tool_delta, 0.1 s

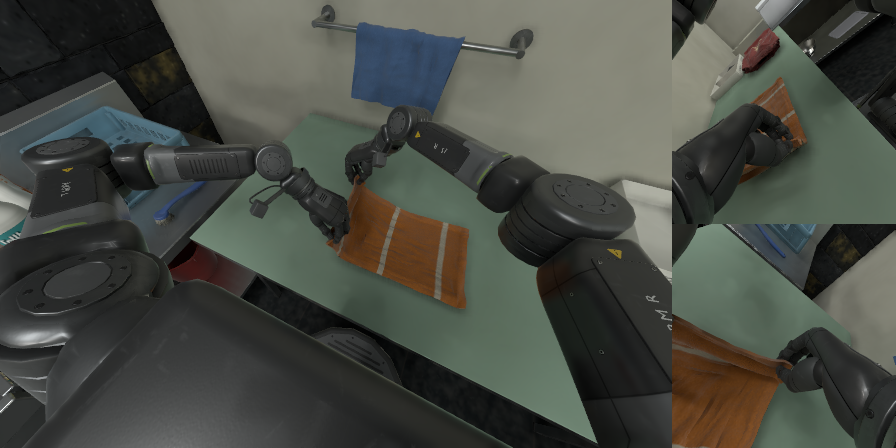R 60 477 468, 5 100 -2, -86 5 51, 0, tips 17 46 122, 22 59 126, 4 55 124, -12 51 122, -28 53 109. L -17 477 284, 8 100 -4, -92 9 38, 0, tips 19 -47 122, 24 -60 126, 4 -53 124, -13 -50 122, -27 -53 109. Base. Head 26 54. Camera 577, -1 83 55, 100 1 0

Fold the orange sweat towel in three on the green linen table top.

R500494500t502520490i497482493m500495497r500500500l500500500 L501494501t500479489i497519492m500505497r500500500l500500500 B500503500
